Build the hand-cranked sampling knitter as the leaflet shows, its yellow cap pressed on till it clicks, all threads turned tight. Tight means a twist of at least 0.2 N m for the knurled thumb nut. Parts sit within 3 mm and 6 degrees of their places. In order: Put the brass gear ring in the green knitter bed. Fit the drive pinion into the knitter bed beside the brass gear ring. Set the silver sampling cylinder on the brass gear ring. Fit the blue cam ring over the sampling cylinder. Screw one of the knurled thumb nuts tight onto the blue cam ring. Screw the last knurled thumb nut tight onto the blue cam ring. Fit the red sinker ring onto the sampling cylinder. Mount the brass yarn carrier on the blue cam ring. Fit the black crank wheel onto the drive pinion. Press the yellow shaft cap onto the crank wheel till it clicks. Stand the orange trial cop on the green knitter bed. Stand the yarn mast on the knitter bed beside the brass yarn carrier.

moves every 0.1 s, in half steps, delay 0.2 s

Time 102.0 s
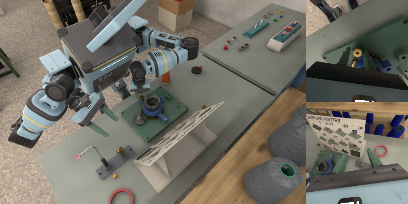C552 R460644333565571473462500408060e370659337 L478710422501600500600499507038e546652458

L500500500500408500500e498492500
L500500500498400500500
L500500500498398500500
L500500502500398500500e502494502
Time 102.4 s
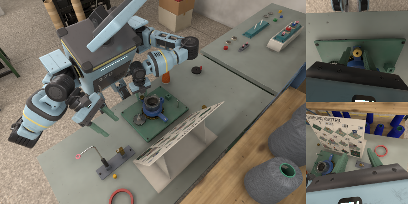C552 R460644334565571473462500408060e370659337 L478710422500600500578500562038e546651458

L500500500500398500500
L500500500500398500500
L500500500500398500500e498492500
L500500500500400498500
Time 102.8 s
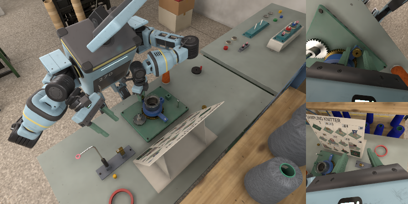C552 R460645333565571473462500408060e370659337 L478710422500600500513500599038e546651458

L500500500500400498500
L500500500498398500500
L500500500498398500500e500490502
L500500500500398500500
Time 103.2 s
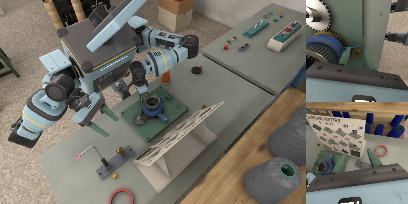C552 R460645333565571473462500408060e370659337 L478710422500600499433501574038e545649458

L500500500500422500500
L500500500500462500500
hold
hold
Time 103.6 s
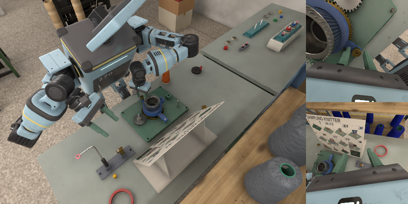C552 R460645333565571473462500408060e370659337 L478710422500600500407500538038e545648458

hold
L500484500500500500500
L502466502500498500500
L512452505500488500500
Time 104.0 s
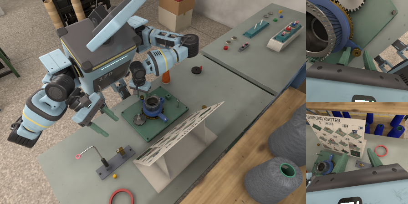C552 R460645333565571473462500408060e370659337 L478709422500600500407500537038e545648458

L525450512500478500503
L552466526500472500500
L575488539500468500504e540492589
L589502540500468500500
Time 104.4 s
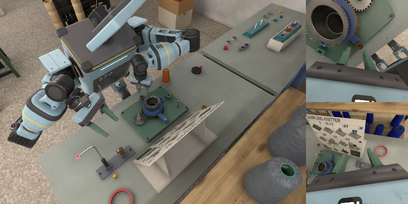C552 R460645333565571473462500408060e370659337 L486699426500600499402500521042e549643466

L594506531502470500500
L597506515502474500500
L600508499500478498500
L599508487500480498500
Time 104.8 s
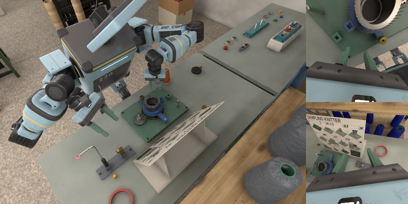C552 R460644334565571473462500408060e370659337 L504700432500600500400500501042e557645488

L598506479500480500503e505506540
L596504471500482500500
L597504467500484498500
L595504464500486498500
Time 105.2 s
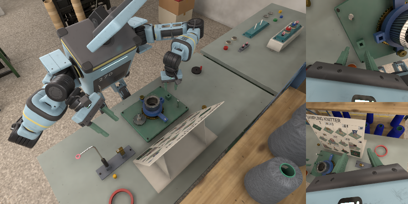C552 R460644334565571473462500408060e370659337 L529702427500600500401500485045e558648497

L593504460500486498500
L591504458500486500500
L591506458500484500503e498502476
L591506458498484498500e496500468
